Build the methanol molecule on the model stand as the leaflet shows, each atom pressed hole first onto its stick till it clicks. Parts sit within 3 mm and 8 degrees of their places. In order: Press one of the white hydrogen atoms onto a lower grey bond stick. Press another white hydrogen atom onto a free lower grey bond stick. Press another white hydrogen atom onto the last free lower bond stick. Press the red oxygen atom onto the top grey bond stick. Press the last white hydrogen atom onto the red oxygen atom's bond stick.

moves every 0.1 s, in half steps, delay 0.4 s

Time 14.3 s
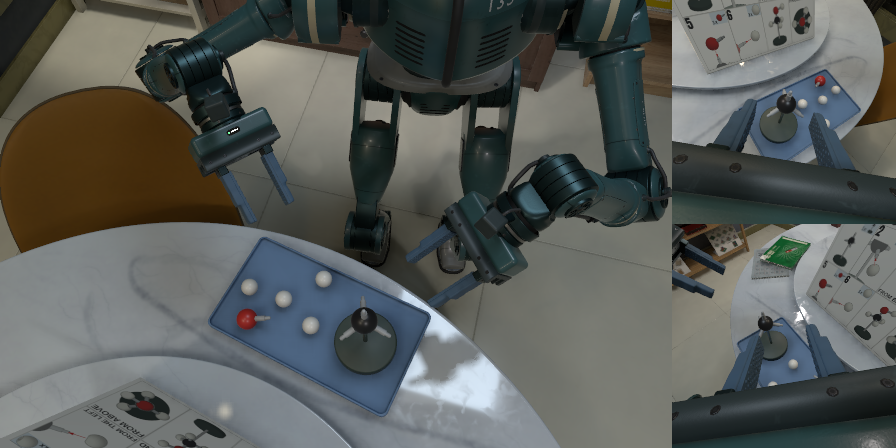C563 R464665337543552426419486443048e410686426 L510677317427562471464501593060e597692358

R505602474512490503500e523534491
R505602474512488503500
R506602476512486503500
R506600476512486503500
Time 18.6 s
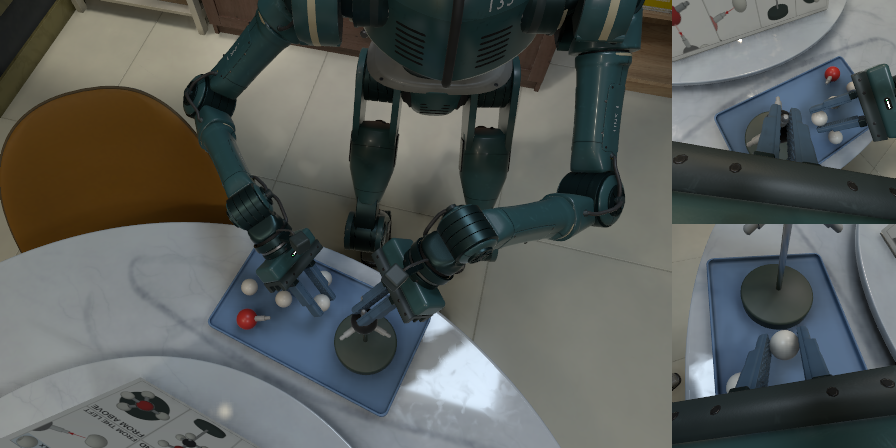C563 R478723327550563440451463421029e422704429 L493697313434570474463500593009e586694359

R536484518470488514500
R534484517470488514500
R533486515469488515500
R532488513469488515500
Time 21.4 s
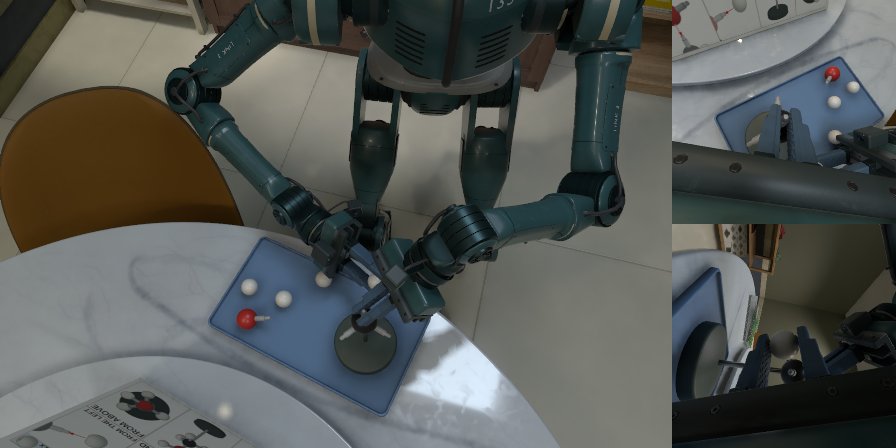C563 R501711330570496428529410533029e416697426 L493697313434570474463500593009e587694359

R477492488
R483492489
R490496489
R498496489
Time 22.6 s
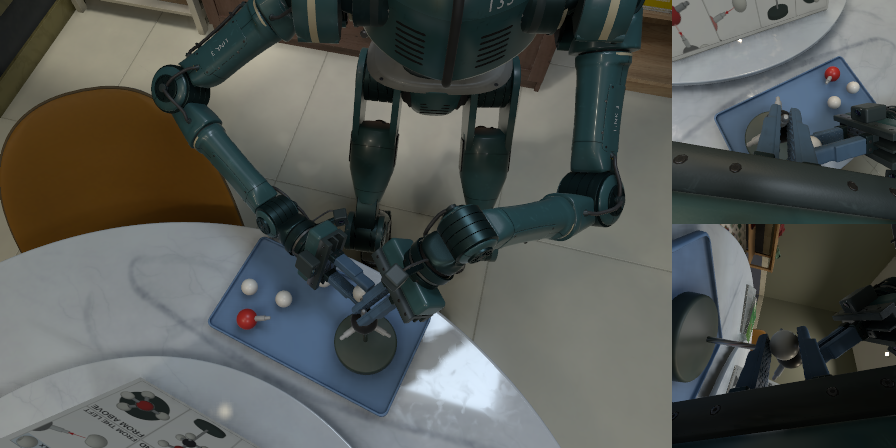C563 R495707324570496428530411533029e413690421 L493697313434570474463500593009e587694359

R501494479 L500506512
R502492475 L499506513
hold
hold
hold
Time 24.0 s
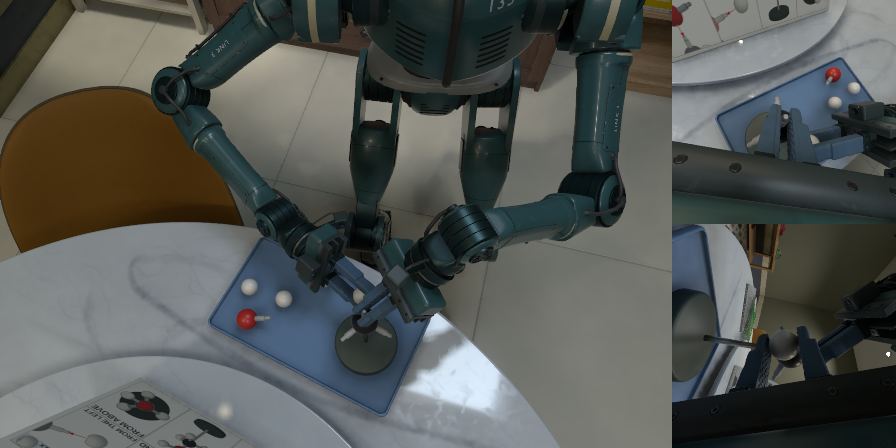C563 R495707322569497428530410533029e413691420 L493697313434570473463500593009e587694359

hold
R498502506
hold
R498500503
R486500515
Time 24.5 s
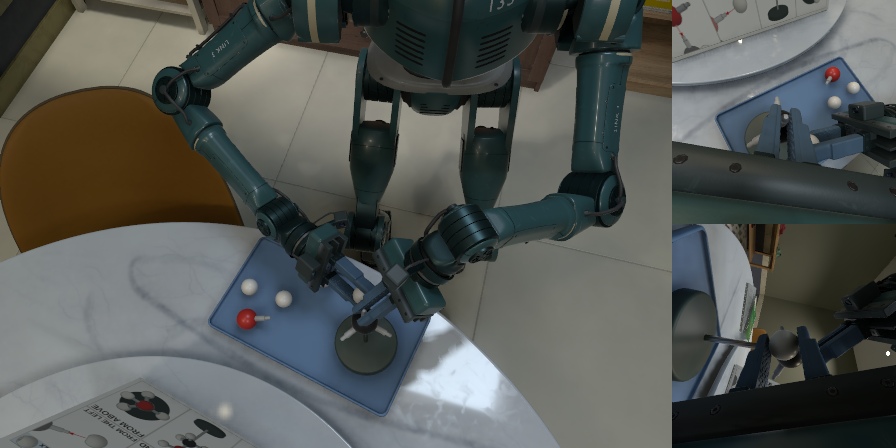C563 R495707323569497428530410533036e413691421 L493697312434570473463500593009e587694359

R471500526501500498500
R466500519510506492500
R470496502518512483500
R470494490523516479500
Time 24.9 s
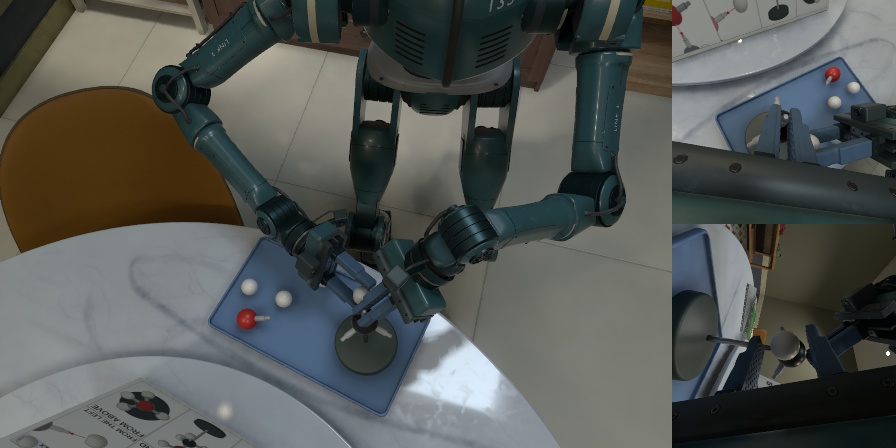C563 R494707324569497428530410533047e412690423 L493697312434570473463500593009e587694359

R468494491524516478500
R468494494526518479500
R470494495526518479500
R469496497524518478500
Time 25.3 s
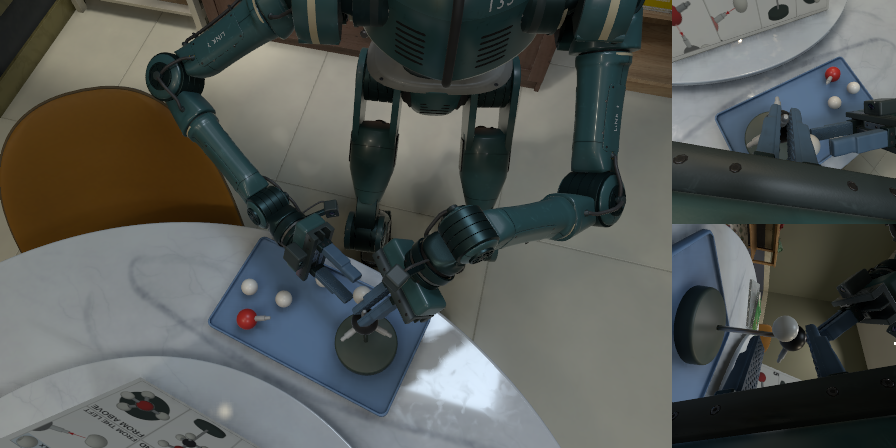C563 R488707327565498424524406523047e411689428 L493697312434570473463500593009e587694359

R469496497524518478500
R468496498524516478500
R467496500524518478500
R467496500526518479500
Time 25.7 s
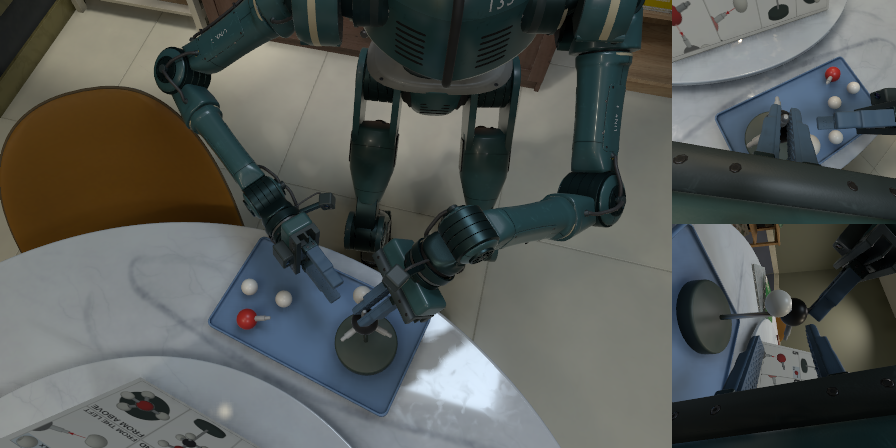C563 R481705325555503416510401502047e414695437 L493697312434570473463500593009e587694359

R466500502526518479500
R467500503524518478500
R469500504524518478500
R470500506526518479500
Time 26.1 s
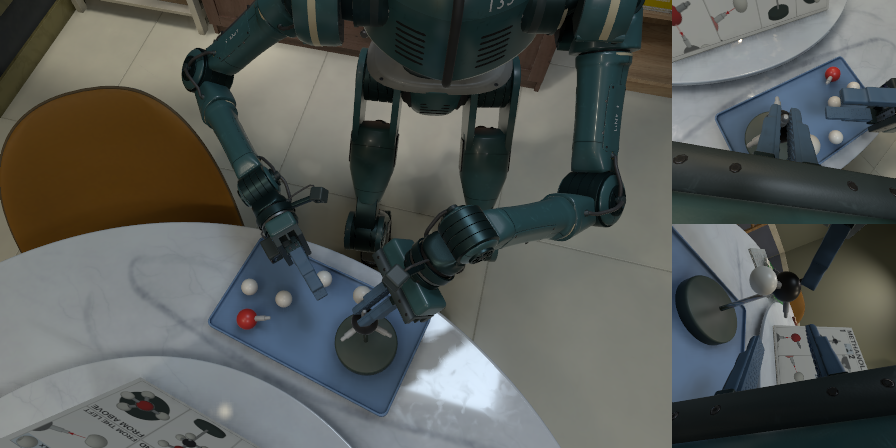C563 R474705325545511411492402484047e426708445 L493697312434570473463500593009e587694359

R470502506526518479500
R471502508524518478500
R470502509524518478500
R469504511526516479500
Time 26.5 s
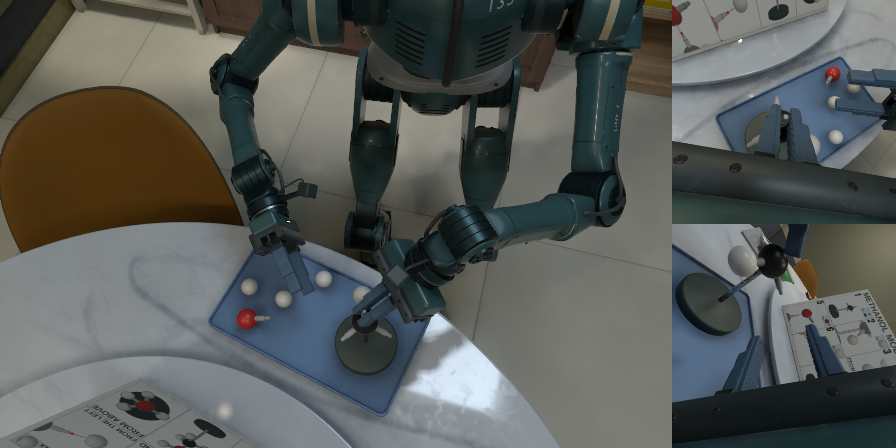C563 R468705326536521409473409468047e434714447 L493697313434570473463500593009e587694359

R471506512526516479500
R471510512526518479500
R472512513526518479500
R471512515524516478500
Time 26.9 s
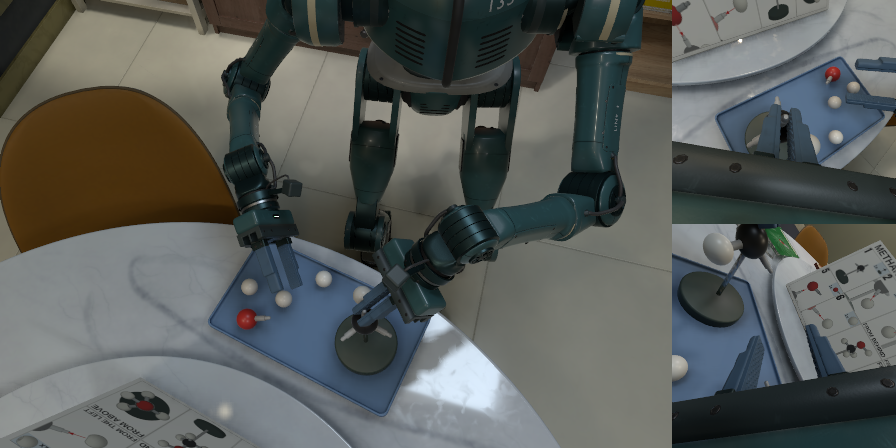C563 R461705328529533410454422457047e437717447 L493697313434570473463500593009e587694359

R471512515524516478500
R470516516526518479500
R472518518526518479500
R472520518526516479500
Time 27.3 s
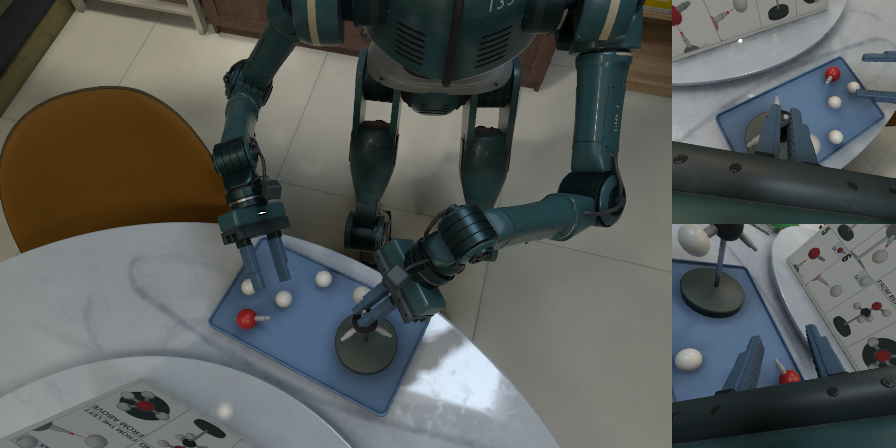C563 R455707331525545414437440450047e438717445 L493697313434570473463500593009e587694359

R473524516526516479500
R475526517526516479500
R475530517526518479500
R475532517526518479500
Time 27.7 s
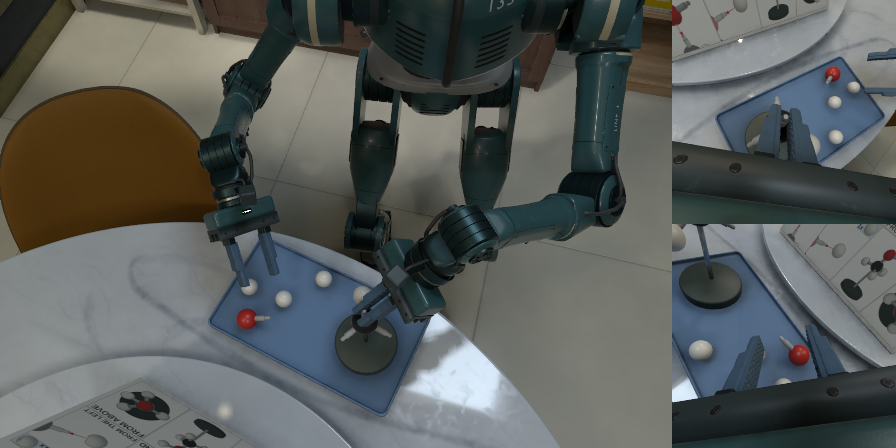C563 R449711335523557421422462450047e437716444 L493697313434570473463500593009e587694359

R476536518523516479500
R481530514518512483500
R487522508514510490500
R493512503508504495500
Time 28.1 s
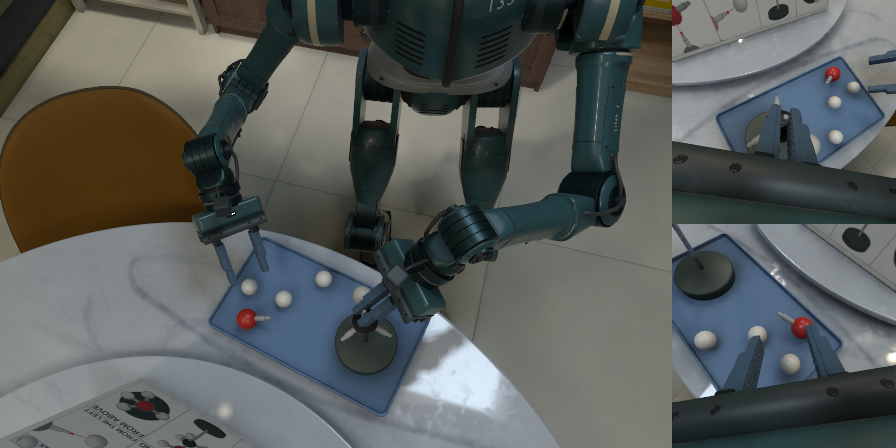C563 R443717338523567430412484456047e435716443 L493697313434570473463500593009e587694359

hold
R500500500500500500500
hold
R500502500500500500496
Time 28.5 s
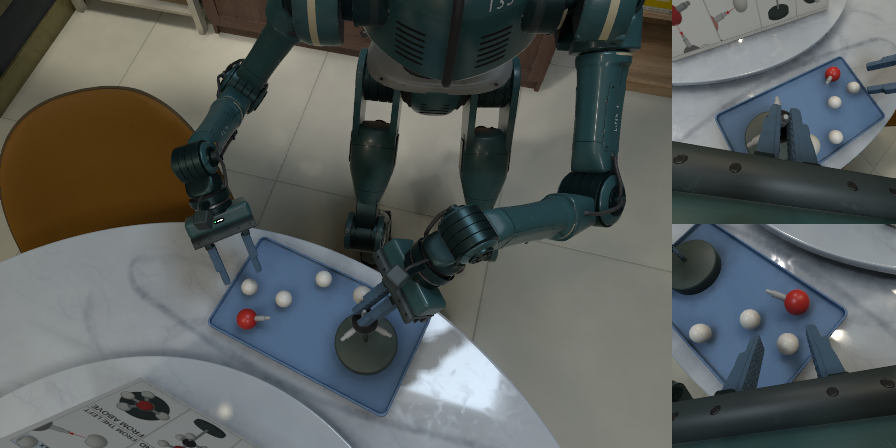C563 R440722341525573436407499462047e435716443 L493697313434570473463500593009e587694359

R502516497
R505532492500500500493
R508544488
R507546490
R504536493
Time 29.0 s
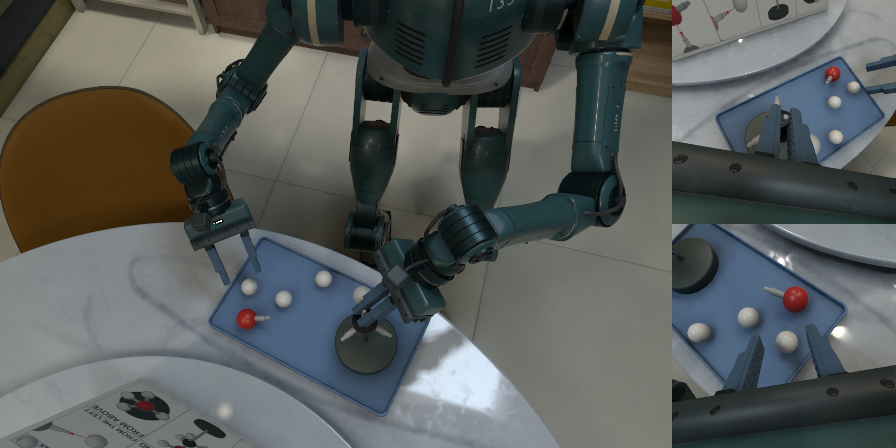C563 R440723341526573437407500462044e436716443 L493697313434570473463500593009e587694359

R502524497
R501512498
hold
hold
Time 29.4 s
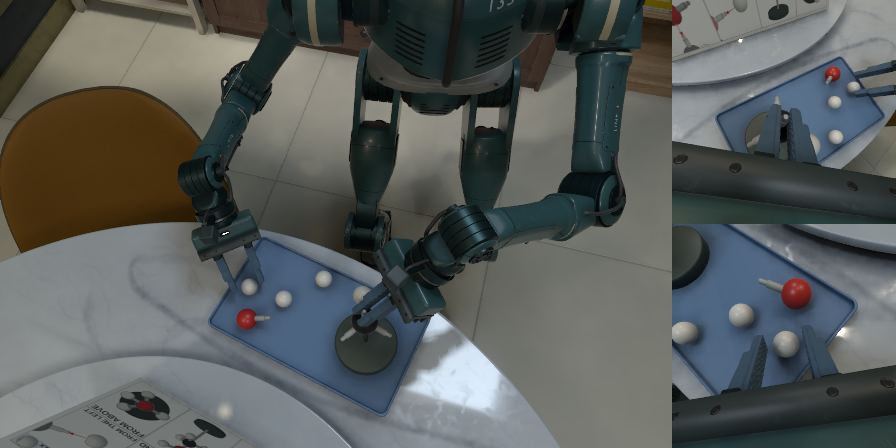C563 R441732338526573437407500462040e438718444 L493697313434570473463500593009e587694359

R498500499500500500460
hold
R500500500
hold
hold
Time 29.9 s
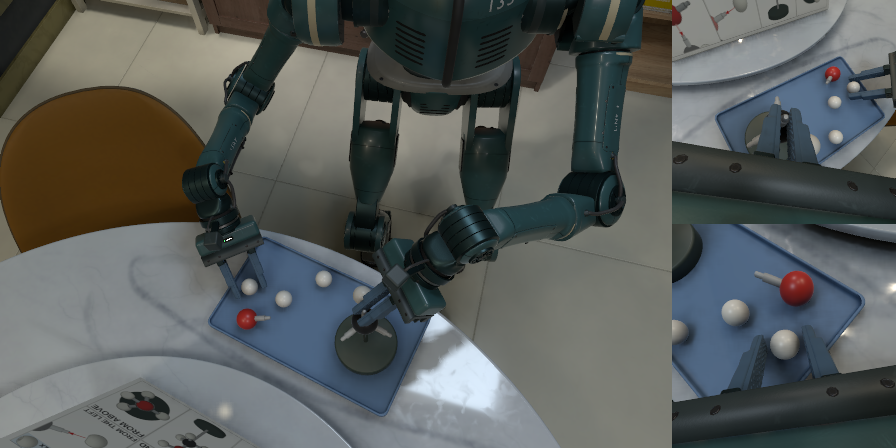C563 R441734338525573437407500462040e439718444 L493697313434570473463500593009e587694359

hold
R500488500
R500478500501500498500e497500491
R498472499508502491500e491496477
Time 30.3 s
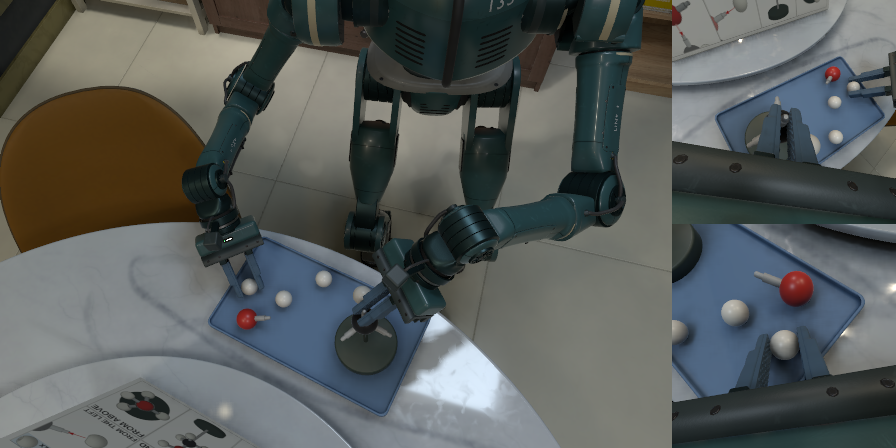C563 R441734338525573437407500462029e439718444 L493697313434570473463500593009e587694359

R501470498516502482500e483492463
R503470495521504475500
R507470493523504472500
R511470490525504473500
R512470489525504473500
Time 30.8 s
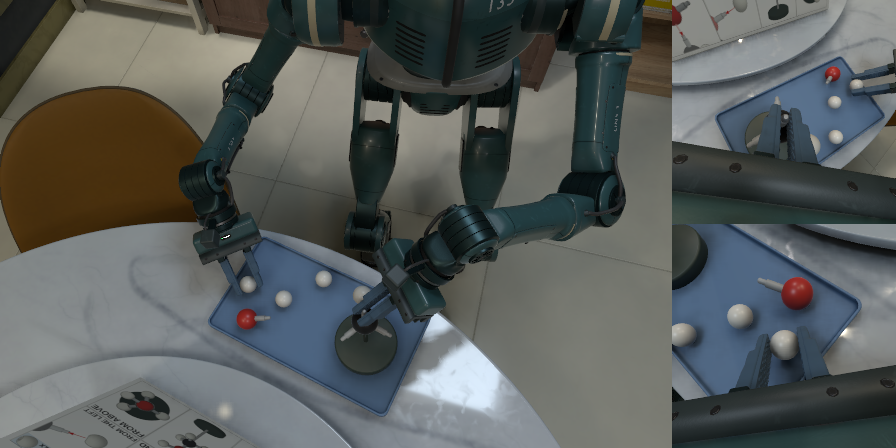C563 R441729338528574439407505463029e437717439 L493697313434570474463500593009e587694359

R514470485525504473500
R517472485524504475500
R518474483524504475500e490480453
R522474481523504472500e482474458
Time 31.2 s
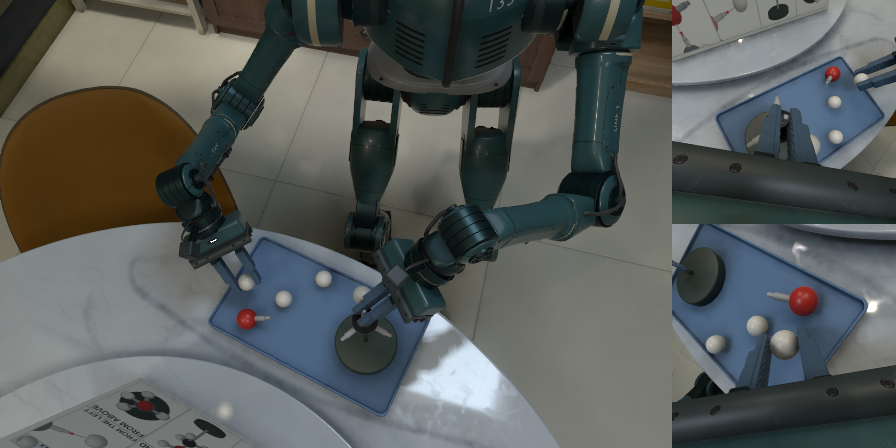C563 R443723336542577451410529469029e433714428 L493697313434570473463500593009e587694359

R520474480523504472500e479470463
R523478479522504474500e483472463
R524478478522504474500e488472464
R525480476524504475500e492474464
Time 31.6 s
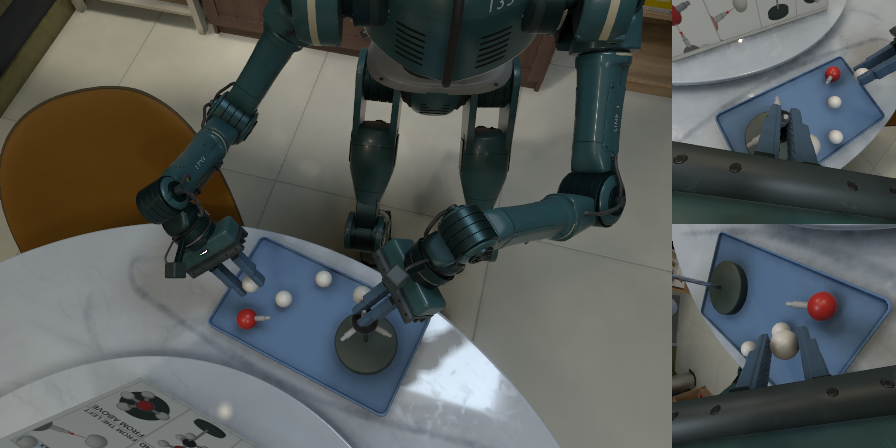C563 R447717333556575464417552479029e431709418 L493697313434570474463500593009e587694359

R525480476525504473500e502480461
R527482477523504472500e505484463
R528484475522504474500e506484466
R528486475524506475500e511486464
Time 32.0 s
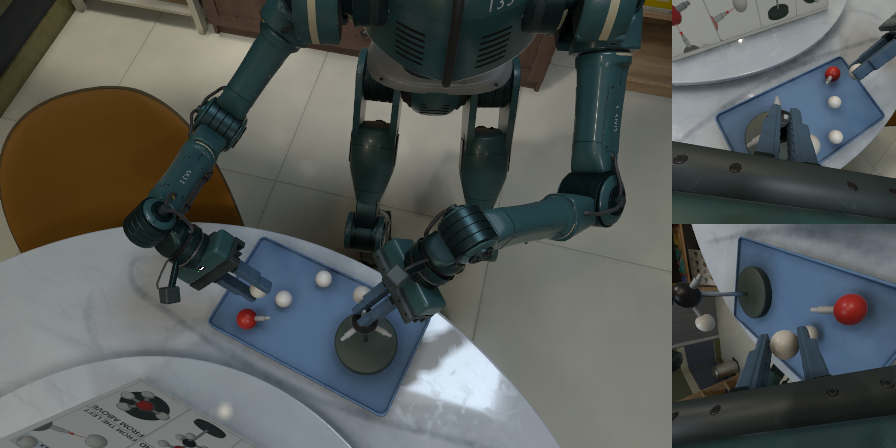C563 R452712328569567474429570492029e428703410 L493697313434570474463500593009e587694359

R528486475524506475500e518492464
R528488475522504474500
R528490475523504472500
R528492475525504473500
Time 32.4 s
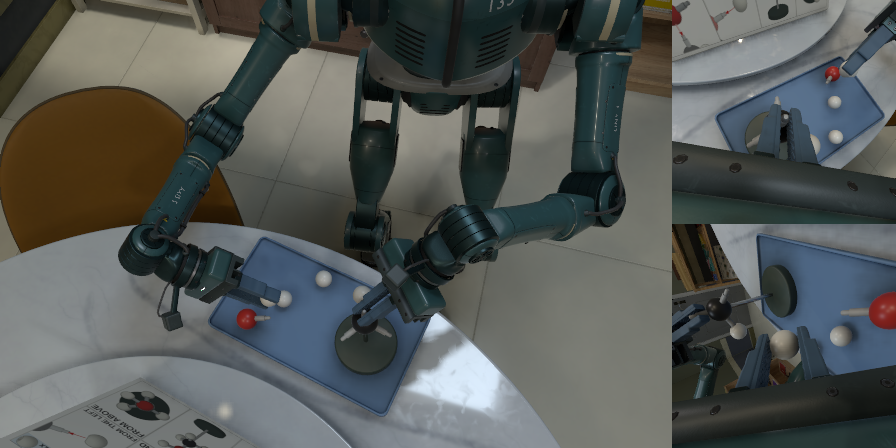C563 R458708323581556483444583507029e430700402 L493697313434570474463500593009e587694359

R527494477524504475500
R526496479522504474500
R525500480522506474500
R524500482525506473500
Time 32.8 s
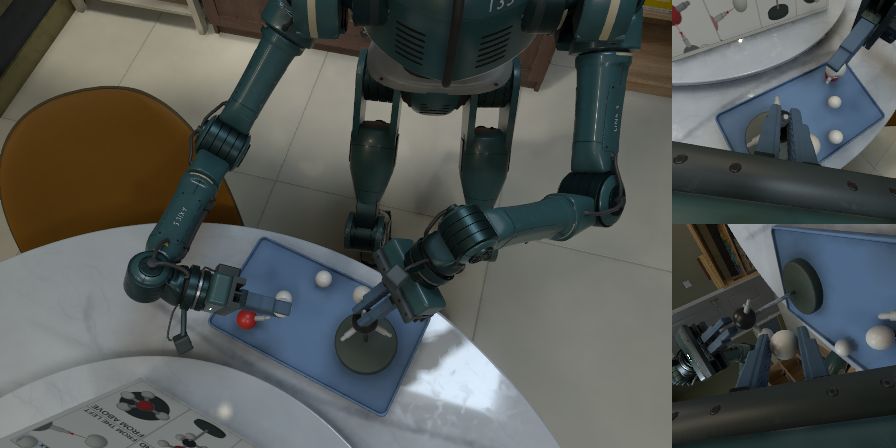C563 R464706318591541489463590524029e435699394 L493697313434570474463500593009e587694359

R521502483525504473500
R521504483522504474500
R516504486518504480500
R510504492513502487500
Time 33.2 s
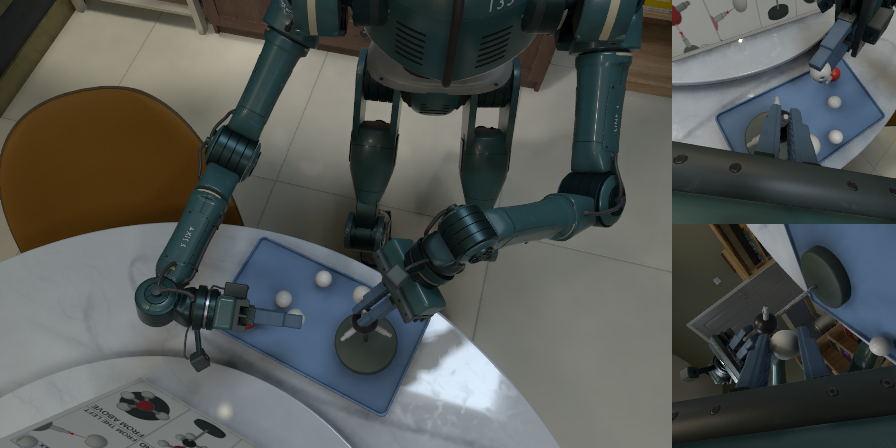C563 R469705313597524491482590540029e440698389 L493697313434570473463500593009e587694359

R504502498507502493500
hold
R500500500500500500500
hold
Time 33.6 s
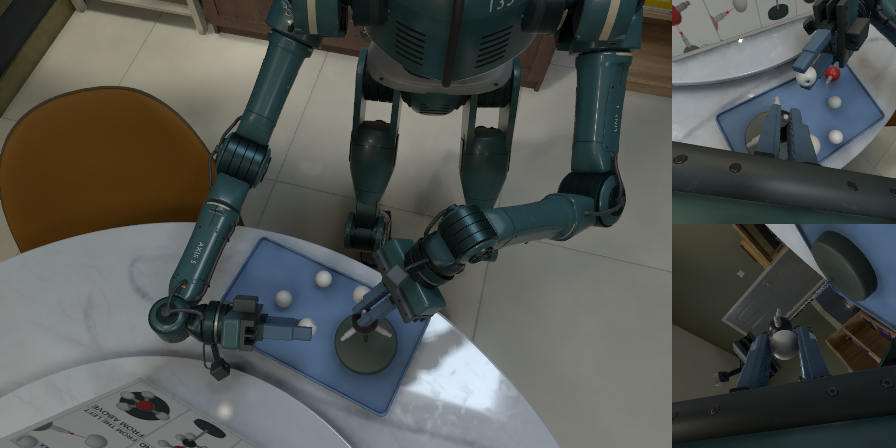C563 R473706310599508491498584554029e444697385 L493697313434570473463500593009e587694359

R500500500
R501502498
R516504486
R532508476
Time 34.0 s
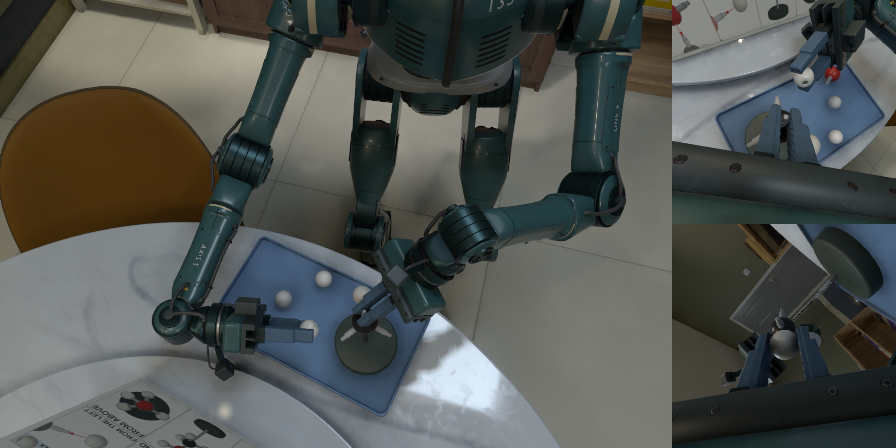C563 R474706310599506491500583556029e444698385 L493697313434570473463500593009e587694359

R537510472
R532508476
R524506485
R516502494
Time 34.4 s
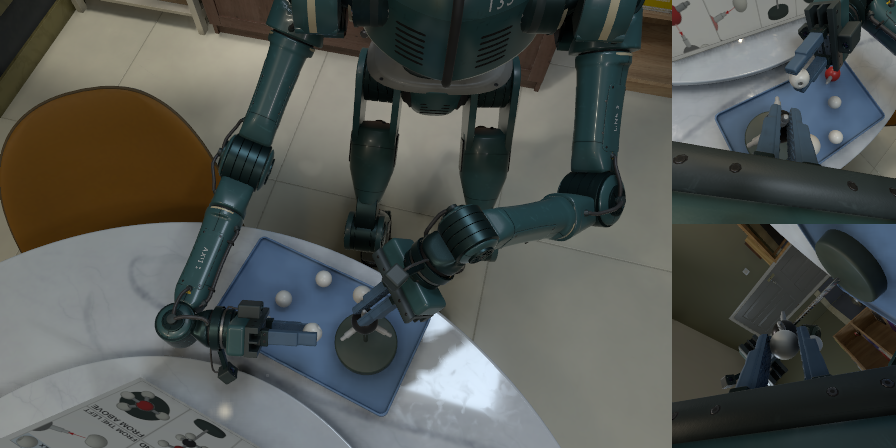C563 R477707307599506491500583556029e446696383 L493697313434570474463500593009e587694359

R513498501
R513496506
R512496508
R512494508
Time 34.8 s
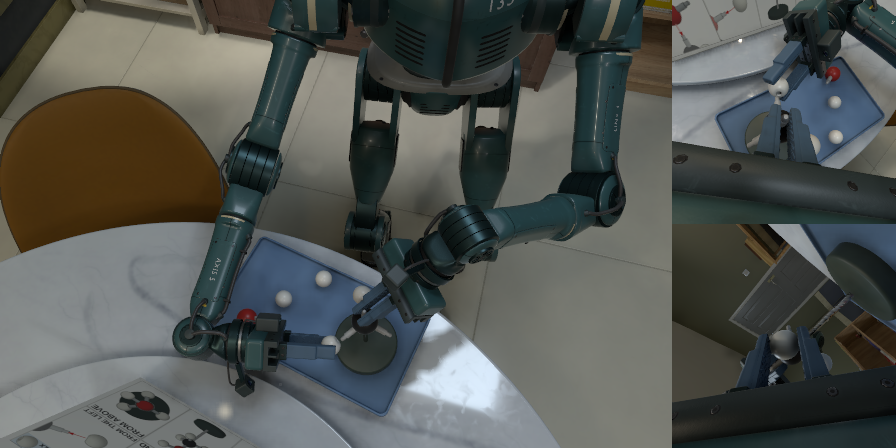C563 R482708304599506491500583556029e450695380 L493697313434570473463500593009e587694359

R508496505
hold
hold
R507496504 L495502497
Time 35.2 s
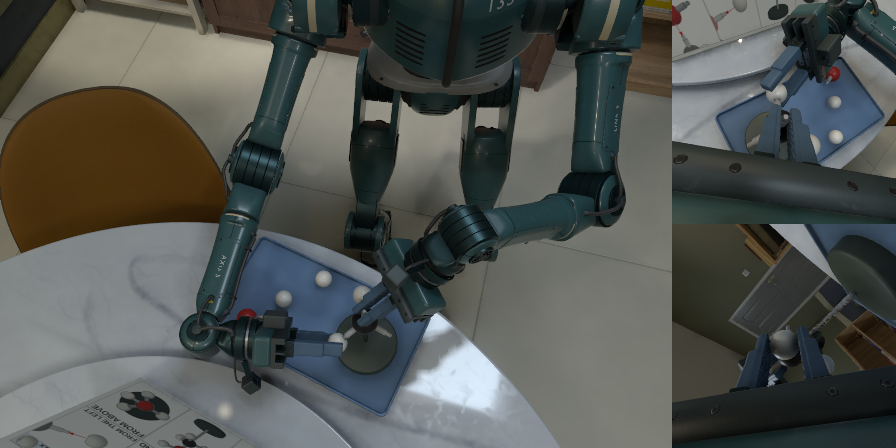C563 R485707305599506491500583556029e450698383 L493697313434570474463500593009e587694359

R511496505 L493504496
R516494508 L490504493
R521492511 L488506492500500500500
hold
R520492510
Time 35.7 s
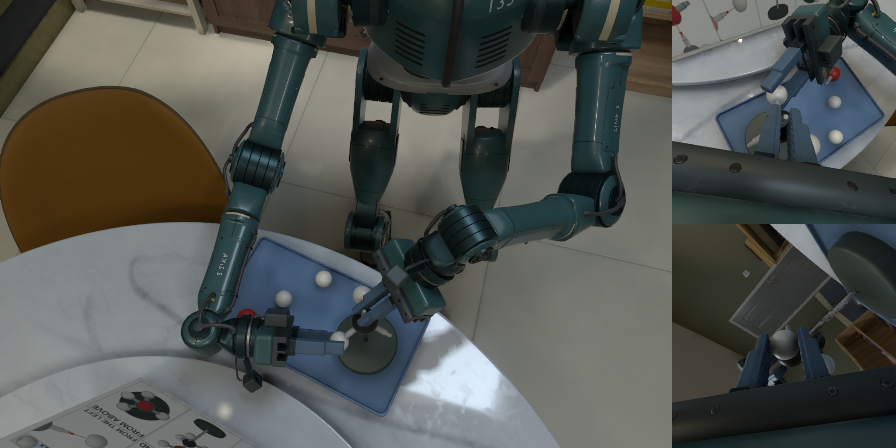C563 R485707305599507490500583556029e450699384 L493697313434570474463500593009e587694359

L488506492
hold
L490506493
R512496503 L493506496
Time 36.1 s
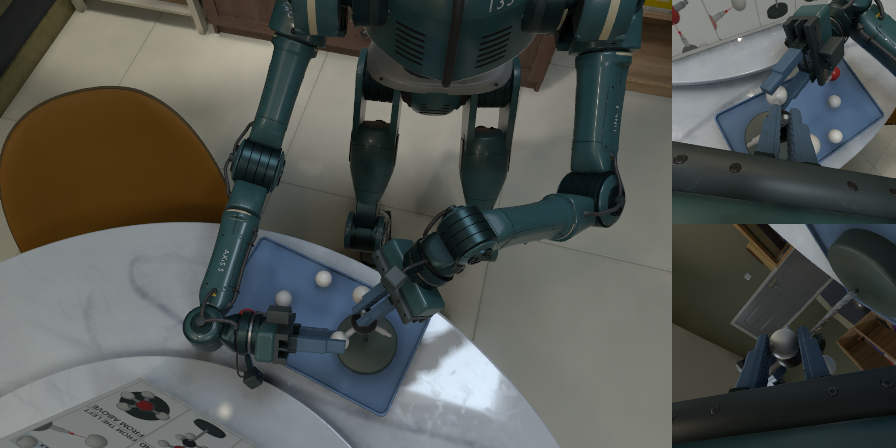C563 R486707306599507489500583556030e449701385 L493697313434571474463500593009e586694358

R506498502 L497504498
R501500498 L498502499
R494502494 L498502499
L500502500
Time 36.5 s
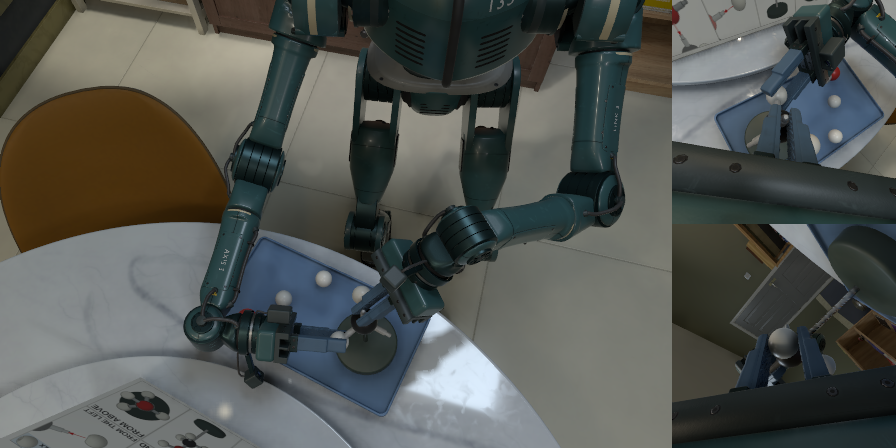C563 R486707306599507489500583556029e450700385 L493697313435571474463500593009e586694358

hold
hold
R493502496500502500519 L500502500500500500521
hold
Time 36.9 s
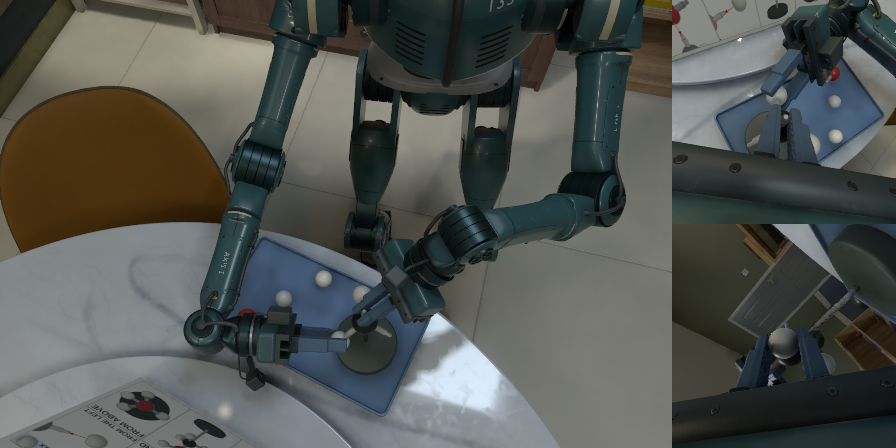C563 R486707306600506492499583556029e450699383 L493697313434571474463500593009e587694359

hold
L500498500
hold
hold
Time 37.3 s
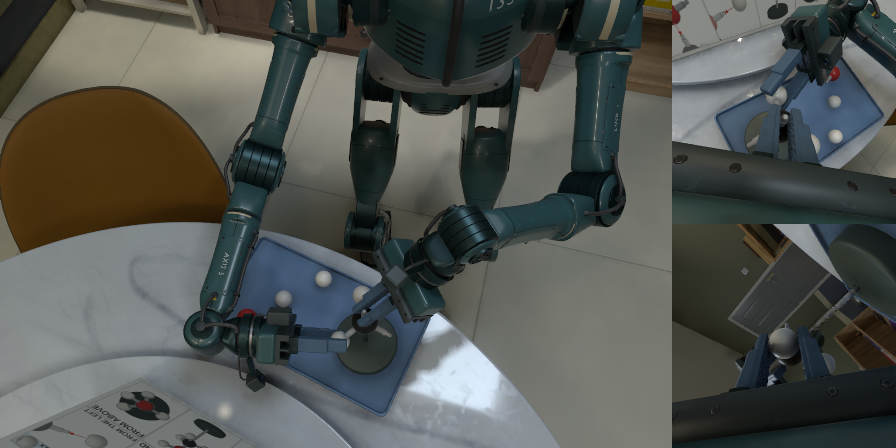C563 R486707306599506492500583556039e450698383 L493697313434571474463500593020e587694359

R488500500 L508490503
R468500501 L521476509
R460496503496500507512 L526468526500500500518
R468492505486500517500 L519470555e515510507
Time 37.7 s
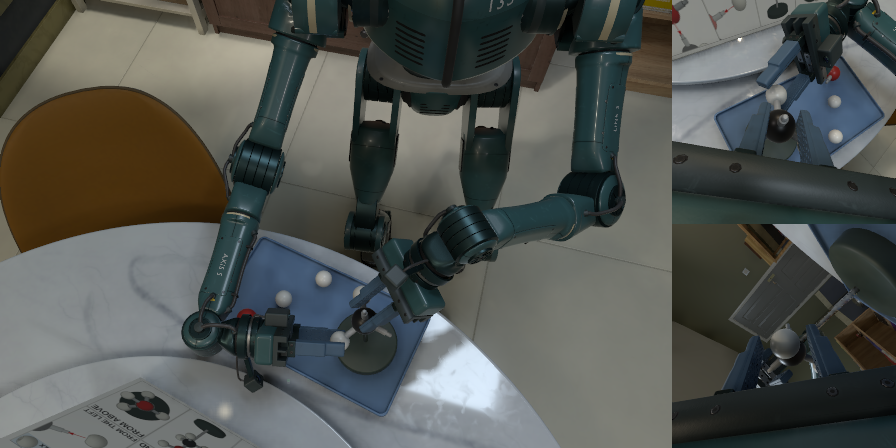C563 R485707305599506491500583556048e450698383 L493697313434571474463500593030e587694359

R480486506478498526500 L511480579e508520513
R485482509478498531500e481506514 L503488590e505524515
R489478510478498531500 L495508592500500500500
R492472512476498530500 L485528586
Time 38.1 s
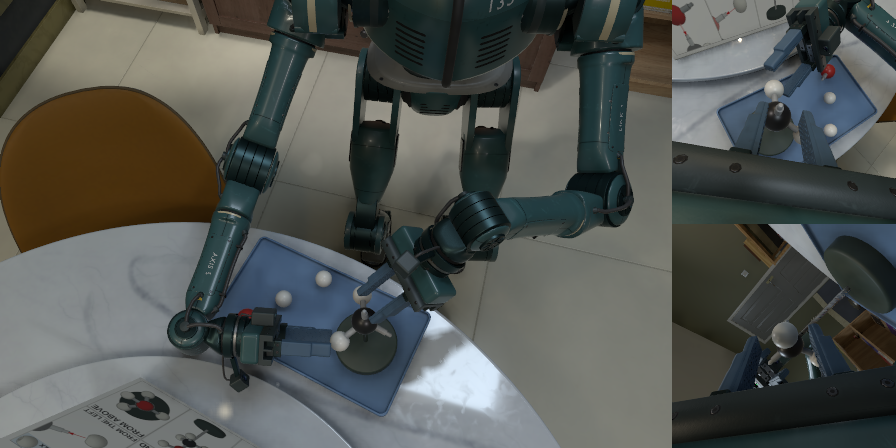C563 R479706306599511491495585552060e446696383 L497692319434570474463500593044e590695359

R497468515476498530500 L474552569499500502500
R501464517478498531500 L465570551
R505462518478500531500 L459580533
R507460519476498530500 L458584518502500501500
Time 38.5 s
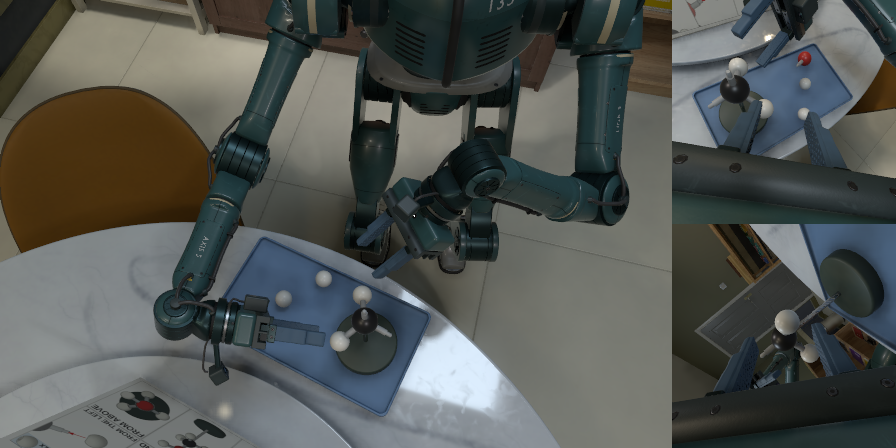C563 R476701308594532489474590536060e442697387 L496693338434570473463500593048e590700363

R509458520476498530500 L457584503501498503500
R511454519476498530500 L457584496
R515454521479498529500 L462572492498500503500
R516454520478498531500 L469550489
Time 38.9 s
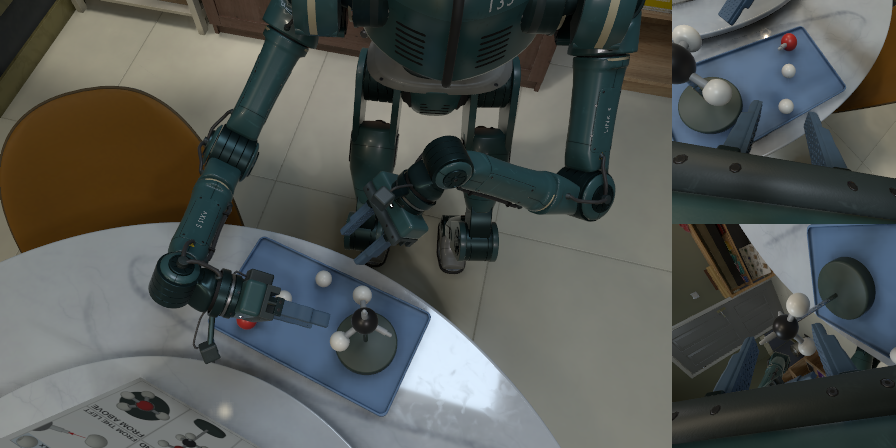C563 R477693312585550482453586521060e436697390 L488709346433570473463500593048e589708370

R517456521478498531500 L479526491
R517456521476498530500 L491508496499498502500
R519458519476498530500e496480488
R520460518478498531500
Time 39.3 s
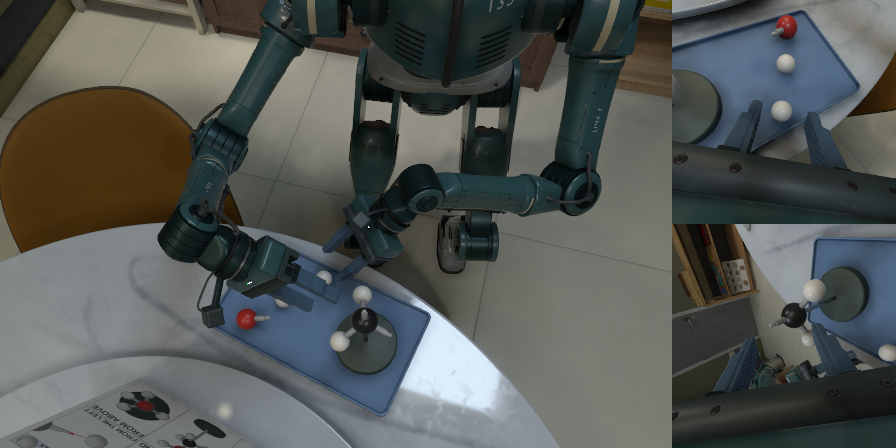C563 R480684316572564473435575506060e432693391 L480724344432568472462500593048e586712375

R520462518478498531500
R518464516476498530500
R517470514476498530500e483460489
R517474511478498531500e483456489
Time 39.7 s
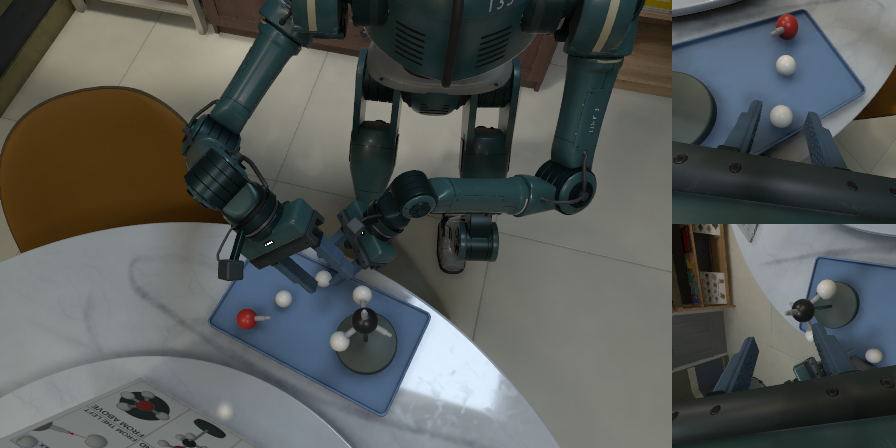C563 R484675321556574462419558494060e431688389 L479725344432568471461500592048e585712376

R515480510478498531500e494466487
R515484507479498529500e503476485
R513492506476498530500
R511498502476498530500
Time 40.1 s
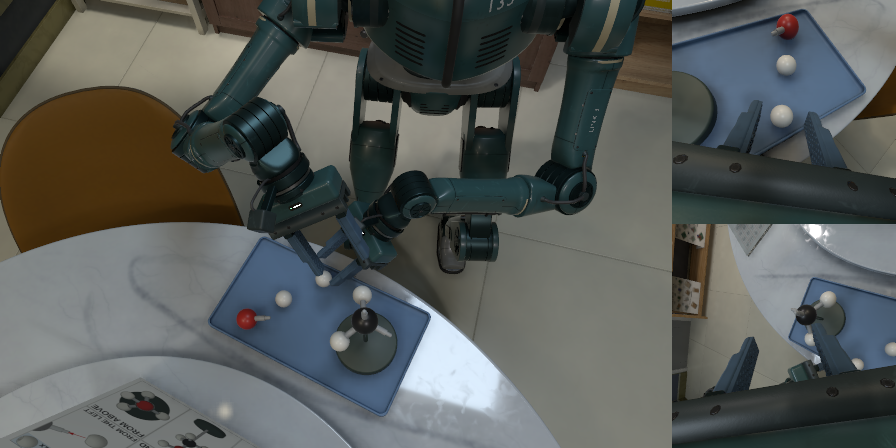C563 R488668324539577449408536484060e428681386 L479725344432568471461500592048e585712376

R506502499480498527500
R504504498485498519500
R501504498491498511500
R500504500497500505500
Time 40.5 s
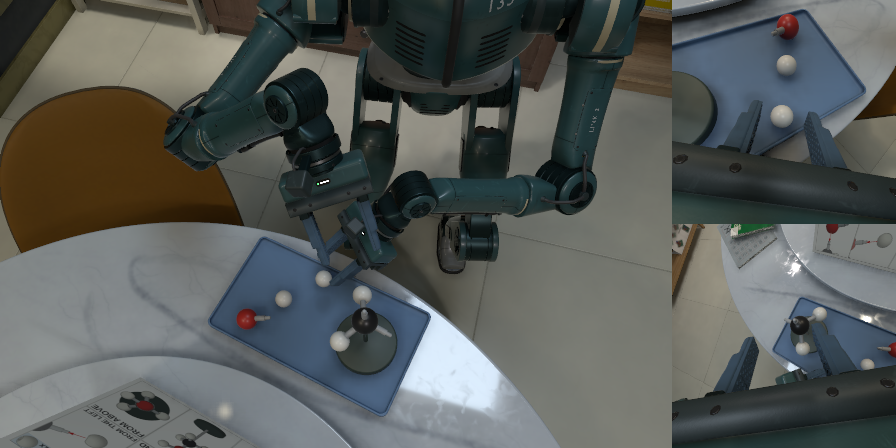C563 R491666325522574436403512479060e429676383 L479725344432568471461500592048e585712376

hold
hold
hold
L492514497500500500495
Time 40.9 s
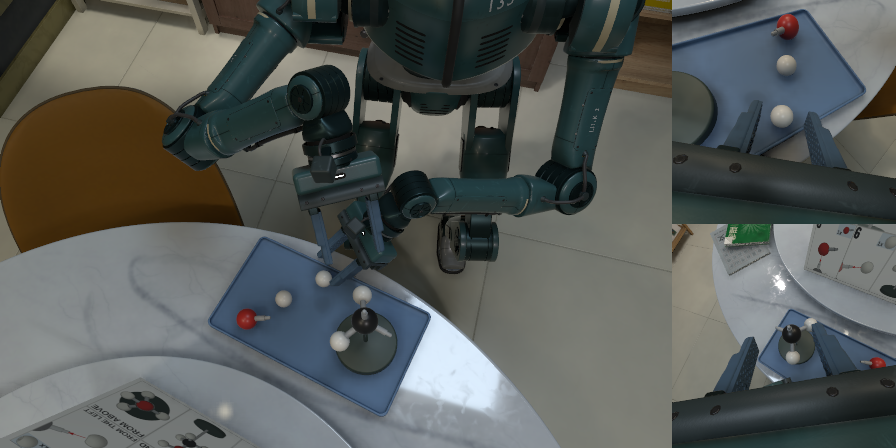C563 R491667325515571431402500478060e428676383 L479725344432568471461500592048e585712376

L485530497500500500492
L482540498
L483540496
L489532495
